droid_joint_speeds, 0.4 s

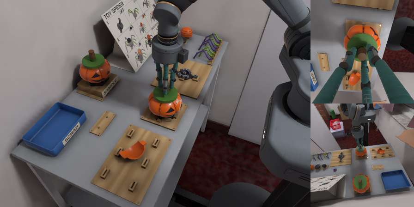R joints 67 -81 39 97 -14 51 -138, 504 -50 144, 0 0 -100, -66 -75 0, 32. Torso joints 805. Base. Camera 257 576 757, 29 -63 -72, -91 -42 0

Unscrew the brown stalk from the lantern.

[0.07, -0.08, 0.04, -0.08, -0.03, 0.06, 2.11, 0.75, 0.001, 0.000, 0.000, 0.000]
